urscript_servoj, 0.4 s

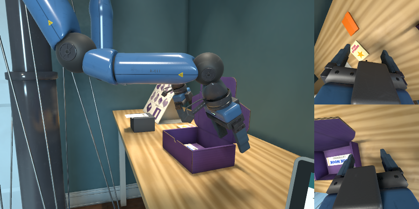R joints -13 22 68 21 -68 -30, 620 -17 119, 29 41 -87, 64 -75 -14, 80. L joints 22 -10 104 -10 -72 -41, 417 393 96, 29 30 -91, -28 -88 -38, 94. Torso joints 791. Base. Camera 614 -622 309, -33 93 -16, 94 34 0
servoj([-0.2261, 0.3794, 1.1865, 0.3649, -1.1792, -0.5166]) # right
rq_move(39) # right
servoj([0.3883, -0.1695, 1.8205, -0.1751, -1.2618, -0.7100]) # left
rq_move(0) # left
set_torso([0.791])
set_base([0.000, 0.000, 0.0000])

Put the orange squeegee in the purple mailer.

servoj([-0.2250, 0.3801, 1.1844, 0.3662, -1.1787, -0.5183]) # right
servoj([0.5502, 0.2446, 1.3622, 0.0111, -1.4957, -1.3638]) # left
set_base([0.000, 0.000, -0.0004])
